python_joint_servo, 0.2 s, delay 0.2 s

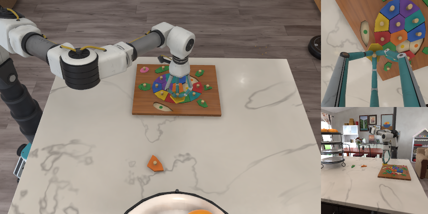R joints 66 108 -79 95 96 -78 18, 259 -761 97, -1 0 -100, 86 -52 -1, 8, tips 0 -10 198, 8 5 199, -9 5 198. Torso joints 449. Base. Camera -446 -1034 1013, 53 27 -80, 44 -90 0
arm.servo_j([1.152, 1.883, -1.372, 1.657, 1.672, -1.362, 0.321])
arm.gripper.move(0.008)
arm.move_thumb(0.000, -0.010, 0.198)
arm.move_index(0.008, 0.005, 0.199)
arm.move_middle(-0.009, 0.005, 0.198)
torso.move(0.449)
base.move(0.000, 0.000, 0.000)

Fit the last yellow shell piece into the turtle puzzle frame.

arm.servo_j([1.153, 1.888, -1.371, 1.668, 1.671, -1.361, 0.327])
arm.gripper.move(0.015)
arm.move_thumb(0.000, 0.008, 0.191)
arm.move_index(-0.016, -0.010, 0.187)
arm.move_middle(0.014, -0.009, 0.187)
base.move(-0.007, -0.014, 0.063)
